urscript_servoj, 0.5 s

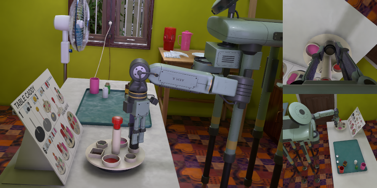R joints -100 102 81 99 77 97 150, 556 380 897, 0 0 -100, -49 87 0, 32. Torso joints 592. Base. Camera 606 1415 1401, -6 -95 -31, -100 4 7
servoj([-1.7439, 1.7771, 1.4051, 1.7287, 1.3377, 1.6990, 2.6159])
rq_move(187)
set_torso([0.592])
set_base([0.000, 0.000, 0.0000])

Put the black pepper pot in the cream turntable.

rq_move(161)
